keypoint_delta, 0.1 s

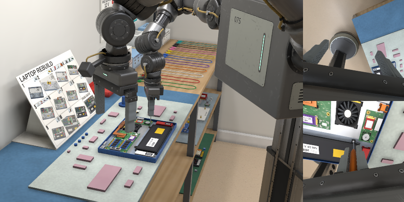R 26 676 1573, 0 100 0, -14 0 99, 14. L -68 395 881, 0 100 0, -62 0 79, 110. Base. Camera 766, 2 37 93, 100 -4 0

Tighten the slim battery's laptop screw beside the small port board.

R500500501507500514492500479 L500500500 B500500500
